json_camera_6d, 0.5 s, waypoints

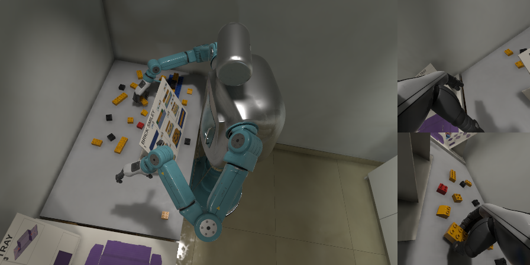R -335 -192 1524, -11 55 83, -75 50 -43, 27, tips 15 24 124, 21 65 126, 4 66 125. L -256 182 1037, -10 55 83, 99 -5 16, 96, tips 15 12 123, 21 -106 124, 4 -106 125. Base. Camera 1232, 11 -55 -83
{"right": {"position": [-0.335, -0.192, 1.524], "rotation": [0.652, 0.670, -0.355, -0.750, 0.501, -0.432], "gripper": 0.027, "thumb": [0.015, 0.024, 0.124], "index": [0.021, 0.065, 0.126], "middle": [0.004, 0.066, 0.125]}, "left": {"position": [-0.256, 0.182, 1.037], "rotation": [-0.124, -0.837, 0.533, 0.987, -0.047, 0.155], "gripper": 0.096, "thumb": [0.015, 0.012, 0.123], "index": [0.021, -0.106, 0.124], "middle": [0.004, -0.106, 0.125]}, "base": [0.000, 0.000, 0.000]}

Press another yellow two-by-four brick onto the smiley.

{"right": {"position": [-0.283, -0.238, 1.531], "rotation": [0.429, 0.782, -0.453, -0.896, 0.304, -0.323], "gripper": 0.012, "thumb": [0.016, 0.040, 0.120], "index": [0.021, 0.052, 0.122], "middle": [0.004, 0.060, 0.123]}, "left": {"position": [-0.256, 0.182, 1.037], "rotation": [-0.124, -0.837, 0.533, 0.987, -0.047, 0.155], "gripper": 0.096, "thumb": [0.015, 0.012, 0.123], "index": [0.021, -0.106, 0.124], "middle": [0.004, -0.106, 0.125]}, "base": [0.000, 0.000, 0.000]}
